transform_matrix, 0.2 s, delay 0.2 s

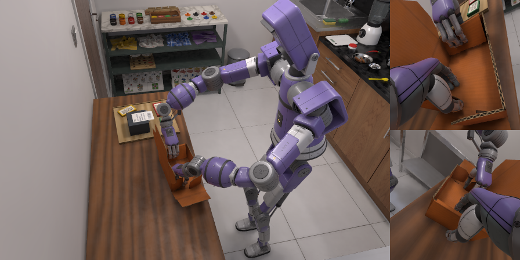R 526 -110 883, 0 1 -100, -14 99 1, 43, tips 16 22 124, 21 79 126, 4 81 125, -13 87 121. L 523 69 857, 5 4 -100, -60 80 0, 31, tips 15 -22 124, 23 -69 125, 6 -69 125, -10 -41 64. Base. Camera 668 978 2030, -17 -72 -67, -98 20 2
right matrix: -0.991 -0.136 -0.005 0.526 -0.136 0.991 0.006 -0.110 0.004 0.007 -1.000 0.883; gripper: 0.043; thumb: 0.016 0.022 0.124; index: 0.021 0.079 0.126; middle: 0.004 0.081 0.125; ring: -0.013 0.087 0.121
left matrix: -0.802 -0.596 0.050 0.523 -0.595 0.803 0.035 0.069 -0.061 -0.002 -0.998 0.857; gripper: 0.031; thumb: 0.015 -0.022 0.124; index: 0.023 -0.069 0.125; middle: 0.006 -0.069 0.125; ring: -0.010 -0.041 0.064
base: 0.000 0.000 0.000

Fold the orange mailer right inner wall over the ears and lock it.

right matrix: -0.991 -0.133 -0.004 0.527 -0.133 0.991 -0.001 -0.109 0.004 0.000 -1.000 0.875; gripper: 0.034; thumb: 0.016 0.026 0.123; index: 0.021 0.072 0.125; middle: 0.004 0.078 0.125; ring: -0.013 0.086 0.121
left matrix: -0.800 -0.598 0.048 0.522 -0.597 0.801 0.034 0.072 -0.059 -0.002 -0.998 0.849; thumb: 0.015 -0.024 0.124; index: 0.023 -0.070 0.125; ring: -0.010 -0.040 0.064
